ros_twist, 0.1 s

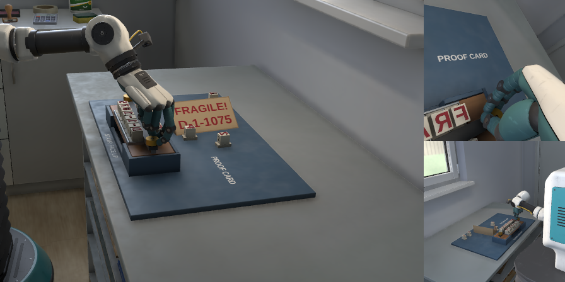R 568 -521 84, 2 0 -100, 76 -65 1, 3, tips 20 38 122, 22 50 122, 7 63 126, -10 43 56, -22 42 51. Base. Camera 472 -1571 548, 18 89 -41, 98 -18 5

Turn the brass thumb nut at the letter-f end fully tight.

twist: {linear: {x: 0.023, y: 0.021, z: 0.001}, angular: {x: 0.03, y: -0.07, z: 0.02}}
gripper: {position: 0.000}
thumb: {thumb_x: 0.000, thumb_y: 0.000, thumb_z: 0.000}
index: {index_x: 0.000, index_y: 0.000, index_z: 0.000}
middle: {middle_x: 0.000, middle_y: 0.000, middle_z: 0.000}
ring: {ring_x: 0.000, ring_y: 0.000, ring_z: 0.000}
little: {little_x: 0.000, little_y: 0.000, little_z: 0.000}
cmd_vel: {linear: {x: 0.000, y: 0.000}, angular: {z: 0.00}}
